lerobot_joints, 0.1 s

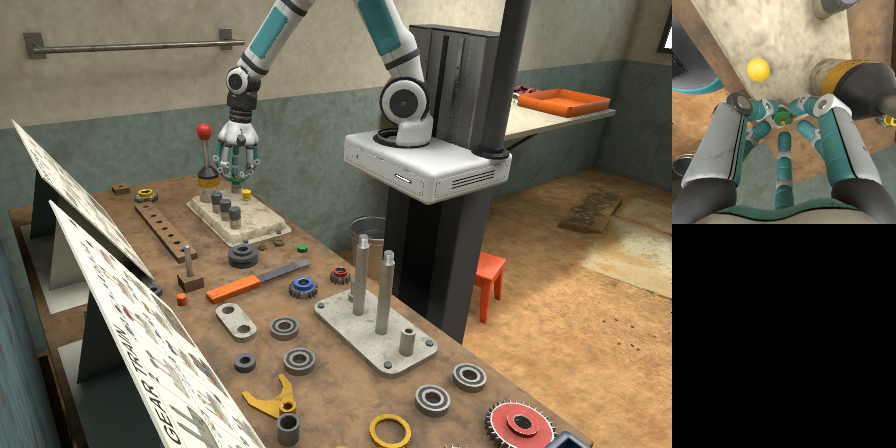R joints 46 20 125 15 30 17, 393 -295 81, 16 2 -99, 25 -97 2, 34, tips 0 -25 147, 23 -8 147, 15 20 147, -14 21 147, -24 -8 146. Torso joints 652. Base. Camera 892 885 572, -52 -73 -45, -82 57 4
{"j1.pos": 45.8, "j2.pos": 19.5, "j3.pos": 125.5, "j4.pos": 15.1, "j5.pos": 30.2, "j6.pos": 17.0, "grip.pos": 21, "thumb_x.pos": 0.0, "thumb_y.pos": -24.8, "thumb_z.pos": 146.5, "index_x.pos": 23.2, "index_y.pos": -8.0, "index_z.pos": 146.6, "middle_x.pos": 15.3, "middle_y.pos": 19.9, "middle_z.pos": 147.0, "ring_x.pos": -13.9, "ring_y.pos": 20.6, "ring_z.pos": 146.7, "little_x.pos": -24.4, "little_y.pos": -7.6, "little_z.pos": 146.3, "t1.pos": 651.6, "forward.pos": 0.0, "left.pos": 0.0, "turn_left.pos": 0.0}

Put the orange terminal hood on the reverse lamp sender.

{"j1.pos": 43.8, "j2.pos": 14.2, "j3.pos": 127.9, "j4.pos": 12.8, "j5.pos": 32.9, "j6.pos": 19.7, "grip.pos": 21, "thumb_x.pos": 0.0, "thumb_y.pos": -24.7, "thumb_z.pos": 146.6, "index_x.pos": 23.3, "index_y.pos": -8.4, "index_z.pos": 146.4, "middle_x.pos": 14.5, "middle_y.pos": 19.8, "middle_z.pos": 147.0, "ring_x.pos": -13.7, "ring_y.pos": 20.5, "ring_z.pos": 146.7, "little_x.pos": -22.7, "little_y.pos": -7.7, "little_z.pos": 146.3, "t1.pos": 651.6, "forward.pos": -0.1, "left.pos": 0.1, "turn_left.pos": 0.0}
